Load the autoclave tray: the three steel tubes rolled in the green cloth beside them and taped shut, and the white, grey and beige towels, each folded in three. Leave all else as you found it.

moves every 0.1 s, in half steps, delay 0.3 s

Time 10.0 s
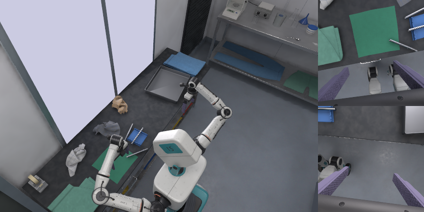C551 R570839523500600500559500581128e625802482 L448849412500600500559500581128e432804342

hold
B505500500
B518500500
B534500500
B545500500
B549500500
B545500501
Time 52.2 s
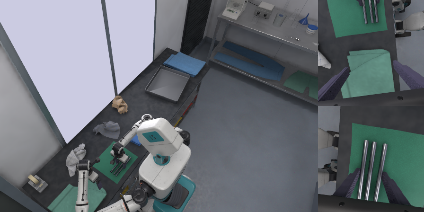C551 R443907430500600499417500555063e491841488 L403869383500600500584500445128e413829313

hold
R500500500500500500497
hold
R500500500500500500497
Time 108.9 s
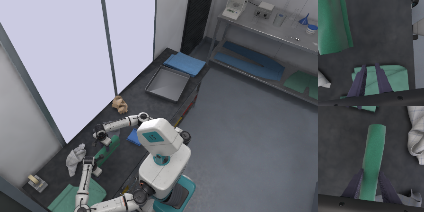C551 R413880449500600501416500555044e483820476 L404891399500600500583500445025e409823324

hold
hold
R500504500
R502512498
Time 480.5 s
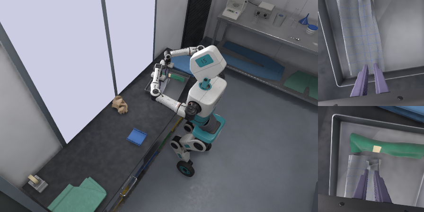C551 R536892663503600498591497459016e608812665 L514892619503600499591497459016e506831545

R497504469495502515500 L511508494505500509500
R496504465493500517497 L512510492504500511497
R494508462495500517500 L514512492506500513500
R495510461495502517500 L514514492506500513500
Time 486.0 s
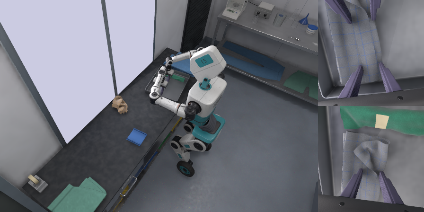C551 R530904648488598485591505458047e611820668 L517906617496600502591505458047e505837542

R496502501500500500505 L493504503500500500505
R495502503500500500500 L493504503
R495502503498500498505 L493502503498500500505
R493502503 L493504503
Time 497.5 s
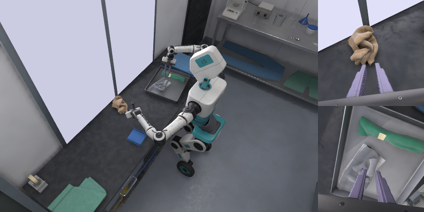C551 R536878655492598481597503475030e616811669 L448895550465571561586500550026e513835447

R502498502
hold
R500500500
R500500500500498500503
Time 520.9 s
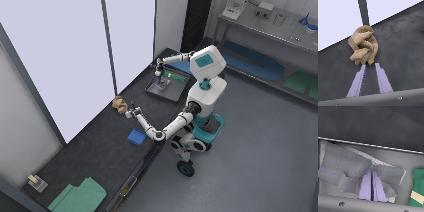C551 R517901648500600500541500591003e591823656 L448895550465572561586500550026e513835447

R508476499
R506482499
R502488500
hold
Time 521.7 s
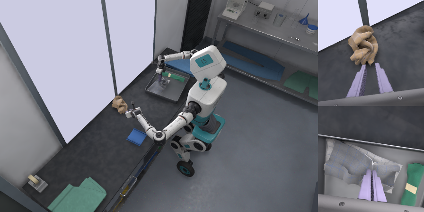C551 R519893648500600500541500591003e594819658 L448895550465572561586500550026e513835447

R502492498 L508490499502504500500
R502484498 L515480496504508503500
R500476498 L521472495504512503500
R501474496 L525468496504514501500
R501470496e499478496 L527464496506514501500
R501468496 L527464495506514503500
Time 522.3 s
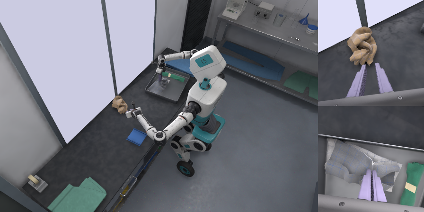C551 R520891648500600500541500591003e594818658 L449893549466570562588500548026e514834446

R501468496 L529466495506516503500
R501468496 L529468497504516501500
R501466496 L526470500504516501500
R501464496 L524474504506516501500
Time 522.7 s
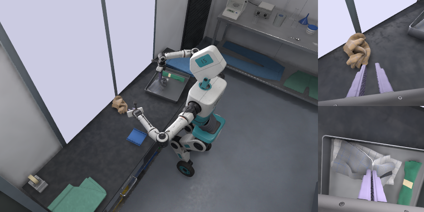C551 R520885647500600500541500591003e594814657 L455886548472568568592500538026e518831442

R501466496 L523480508506516501500
R503468496 L522482512506514501500
R503468496 L525484519504514499500
R503466494 L530486523504516499500
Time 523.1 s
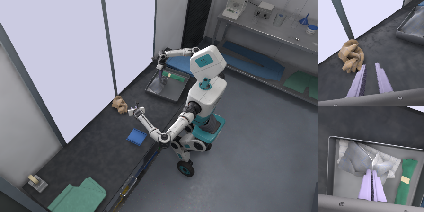C551 R520878646500600500541500591003e595811657 L461879548480565573596500527026e521829440

R503466492 L534488528506516501500
R505464493500500502500 L535486530506516501500
R505462495499500504500e514478500 L537486533506516499500
R505462495499500504500e514474498 L540486537506516499500
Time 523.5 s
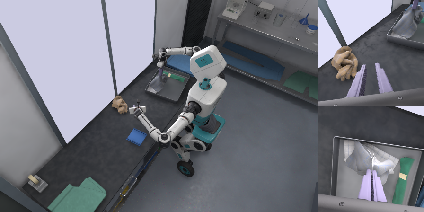C551 R521871646500600500541500591003e595808656 L467876552488562577599499516026e520829440

R505460493497500504500 L540488539506518499500
R507460493497500504500 L542488540508518499500
R505460493497500504500 L542488542508516499500
R506462491497500504500 L542488542506516499500
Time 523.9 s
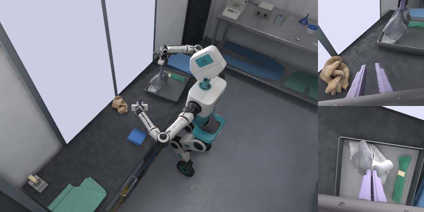C551 R522862644498600499541502591003e597804656 L475873560497558581600499504026e518831442

R505462493499502506500 L540490541506514499500e478504521
R507464493499500506500 L540490541506514499500
R507464493497500506500 L538490539506514499500
R505466493497500504500 L536494537504514499500
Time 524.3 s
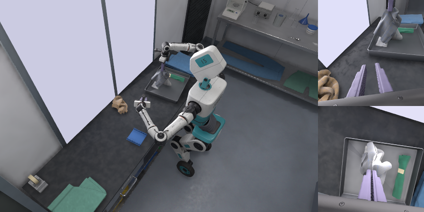C551 R523854642495600498541504591003e600800656 L484870569508554584600499491026e514833446

R503468492497500504500 L533492534504512499500
R503472492499500504500 L529492531504510499500
R505476495499500504500 L528494527504510501500
R505478497499500504500 L522494524504508501500
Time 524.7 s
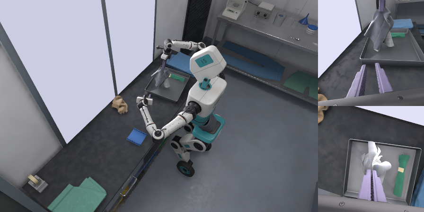C551 R524846641490599496541507591003e603797657 L492868578518551584598499480026e510835452

R503482496497500504500 L519496519504506499500
R503486496 L514496515502504498500
R500492498 L507498507500504500500
hold
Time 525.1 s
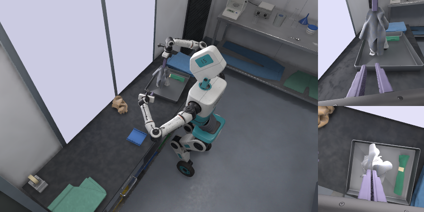C551 R525840640487599496541509591003e604796657 L498867584524548584596499473026e506836456

R500500500 L500500500
hold
hold
hold
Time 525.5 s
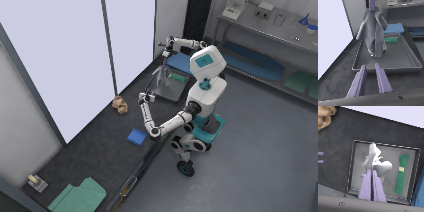C551 R525839639487599495541510591003e605795657 L500866586526547584596499471026e505837458

hold
hold
hold
hold
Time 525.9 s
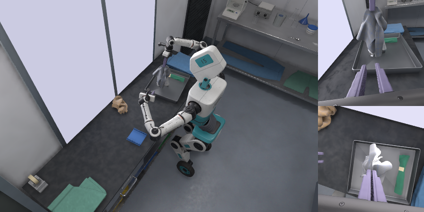C551 R526839639487599495541510591003e605795657 L500866586526547584596499471026e505837458

hold
hold
hold
hold
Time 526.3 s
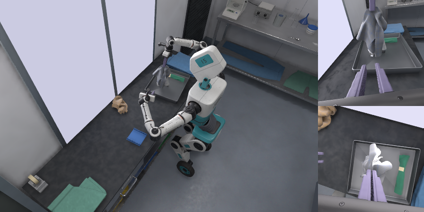C551 R526839639487599495541510591003e605795657 L500866586526547584596499471026e505837458

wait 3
R498490498500500502500 L498496498502500500500
R498480498 L499494496
R499474496497500504500e503484492 L499494496
R499470496497500504500 L497494495502500498500
R499468496497502504500 L497492495
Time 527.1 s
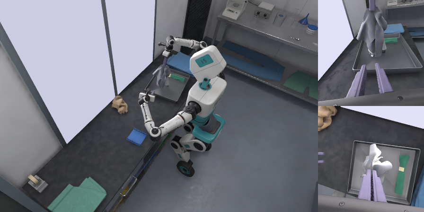C551 R525837639486599495541511591003e605795657 L499866586526547584596499471026e506837457

R497464493497502506500 L497492495502500498500
R497464493497500506500 L497490495
R497462495497500504500 L497490493504500501500
R497460493497500504500 L497488493504500501500
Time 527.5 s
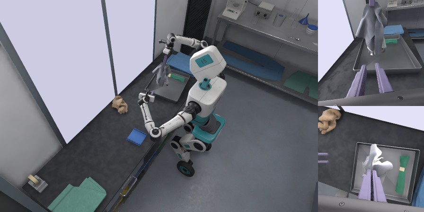C551 R525831638483598493541514590003e605792655 L499864585526546585596499471026e506837457

R497460491497500506500 L497490493502500498500
R497464493497500506500 L495490493502500498500
R495466493497500506500 L495490493504500499500
R495468493 L495488493
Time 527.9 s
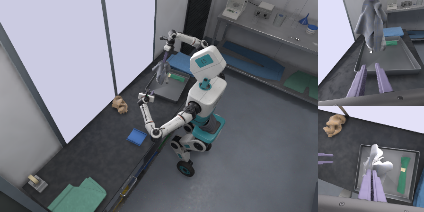C551 R524823637481598491541516590003e605789653 L498862583526544586596500471026e507837455

R495470491499502504500 L495488493502500498500
R494474489499502504500 L497486493504500499500
R494476489499500506500 L497488491504500499500
R490476486499500506500 L495488491
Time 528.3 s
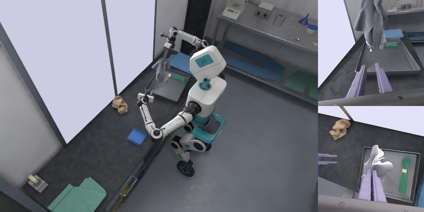C551 R524815635477597489540520589003e604787651 L497860582527541587596499471026e508836454

R489476482499500506500e498484486 L495488493502500498500
R486476477501500506500 L495486493504500499500
R484476477501500506500 L495488493504500499500
R482478475501500506500 L495490493
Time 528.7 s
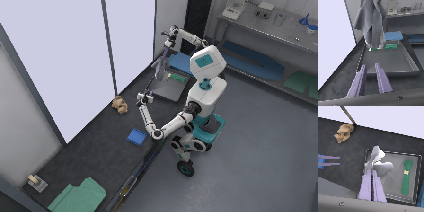C551 R522809632473596488540522589003e604785649 L496857580527539588596499471026e509836452

R482478473501500506500 L495490493502500498500
R483478471501500508500 L495488493504500499500
R481478470501500508500 L497488493
R481478470501500506500 L497490493502500498500
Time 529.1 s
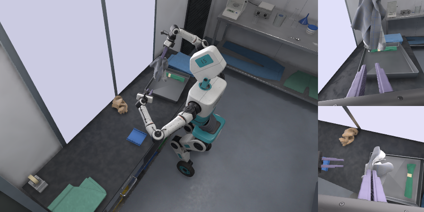C551 R518805627469594489539523589003e602782645 L495854578527537589596499471026e510835451

R481480470501502506500 L497490493504500499500
R480482472503502509500 L497492493
R482482475503500509500 L497492495502500500500
R482484475 L497490495
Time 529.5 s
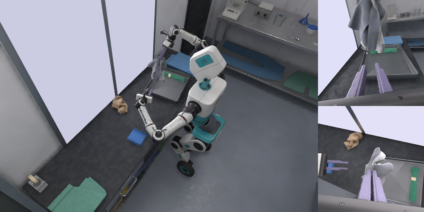C551 R515800621465593490538524589003e600780640 L495852577528535590596499471026e511835450

R482486475501500504500 L497492495502500498500
R485488479501500506500 L497494495
R489488482501500506500 L498494498502500500500
R492490486e498490486 L498494498
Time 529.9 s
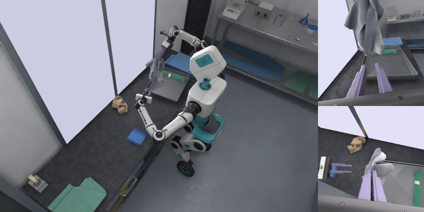C551 R511796615460591491537525589003e598778636 L494850576528533590596499471026e511834449

R493492491
R495496493500500502500
L500500500
hold
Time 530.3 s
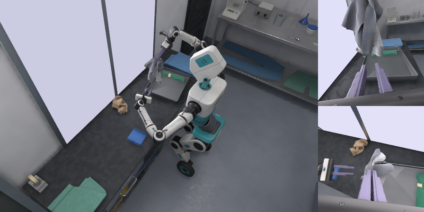C551 R508794611458590492537525590003e597776632 L493849575528531591596500471026e512834449

hold
hold
hold
hold
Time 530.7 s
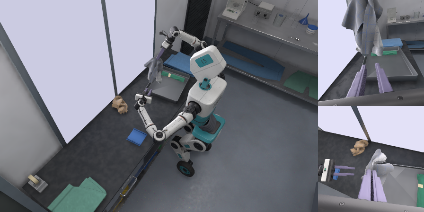C551 R508794610457590492536525590003e597776632 L493849575528531591596499471026e512834449

hold
hold
hold
hold
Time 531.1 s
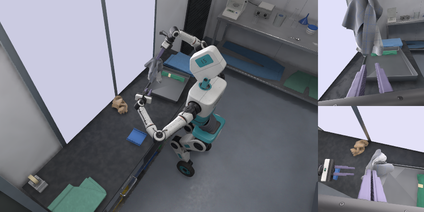C551 R508794610457590492536525590003e597776632 L493849575528531591596499471026e512834449

hold
hold
hold
hold
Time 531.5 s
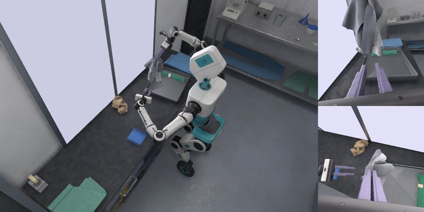C551 R508794610457590492536525590003e597776632 L493849575528531591596499471026e512834449

hold
R500500502500504500500 L501498506502496498500
R500500502500510500500 L500496510504490499500
R498498502500514500500 L502496513504486501500
R498498502500516500500 L502496514504482501500
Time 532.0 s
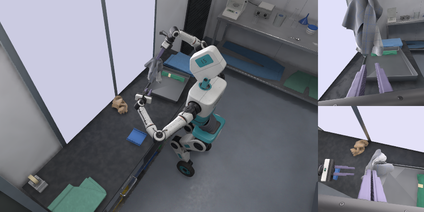C551 R508794610457590492536525590003e597776632 L493849575528531591596499471026e512834449

R497500504500518500500 L501496518504482501500
R497500504500518500500 L501496520506480499503
R497500504500520500500 L501496520506478499500
R497500504502520500500 L501496518506478501500
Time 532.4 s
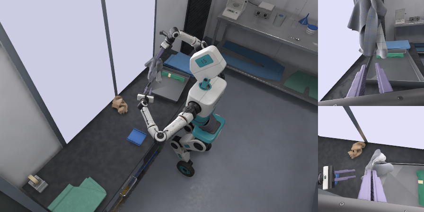C551 R508794611457590497546525585003e597775631 L494848578517528594598500482026e514833447

R497500506502520500500 L501494518506478501500
R497498506500520500500 L501496518506478499500
R497498504500516500500 L501496516506482501500
R498500502500512500500 L502494513504488501500
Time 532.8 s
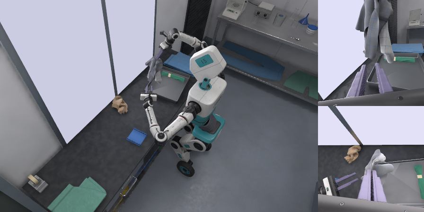C551 R507794612457590504558525577003e596774628 L494847583501524597600501498028e515832445

R498500502500510500500 L502498511502490498500
R498500502500510500500 L501498508502490498500
R500500502500512500500 L502498511504490501500
R500500502500512502500 L502498513504488501500
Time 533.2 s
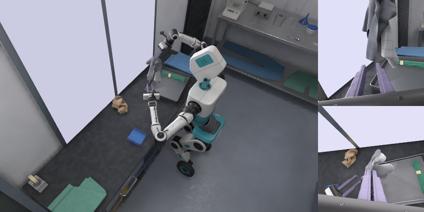C551 R506794612457590509566525571003e596774626 L494846586491521597600501509029e514832446

R497498504500512502500 L502496513504486499500e489512514
R499498504500514500500 L498496512504484499500e487510514
R500500502500514500500e497494483 L498494510506486501500e487516516
R498502502500510500500 L499496508504488501500
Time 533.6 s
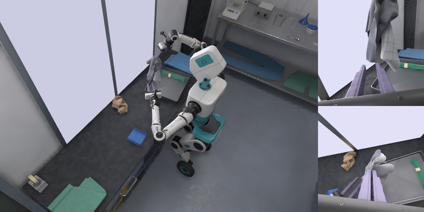C551 R506794613458590512572525564003e595773624 L495846588482518597598500518029e513834448

R498500502500508500500 L499496506502490500500
R500500500
hold
hold
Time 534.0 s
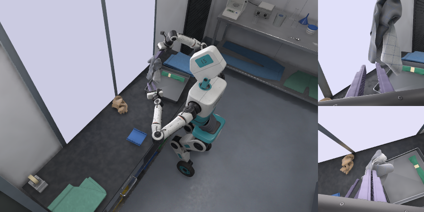C551 R506794613459590516578525558003e595772622 L494845590472515595596500528029e510837451

hold
L500500502
hold
hold
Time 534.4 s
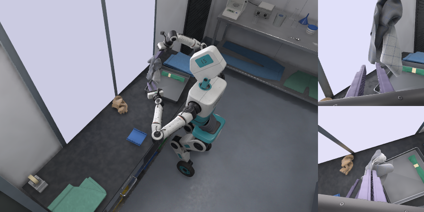C551 R506794613460590517579525557003e594772621 L494845591471515595596500529029e510838452

hold
hold
hold
hold
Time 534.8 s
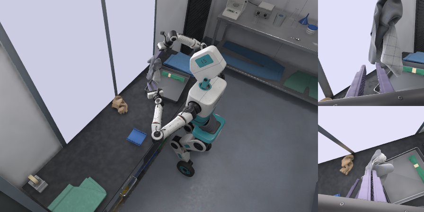C551 R506794613460590516579525557003e594772621 L494845591471515595596500529029e510838452

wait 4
L499502506500500500503
L496502513
L495504519
L494504523
L492504525
L492506525
